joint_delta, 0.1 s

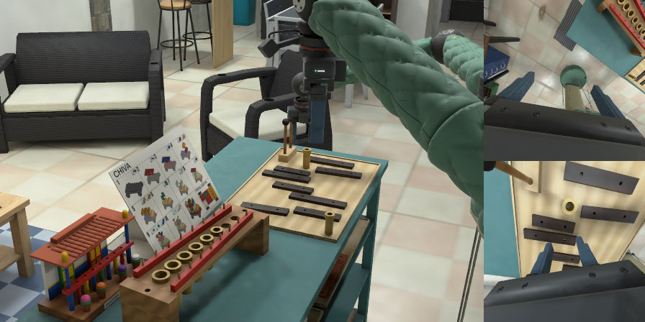R joints 86 92 -103 94 89 -73 88, 572 -811 153, 0 0 -100, -100 -6 0, 45. L joints 119 62 -85 117 -63 110 -120, 589 316 636, 0 0 -100, 0 -100 0, 110. Torso joints 789. Base. Camera 644 1303 1003, 6 -91 -41, -100 -7 0

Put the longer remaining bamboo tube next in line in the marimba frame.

R485510503462511511450500 B500500500
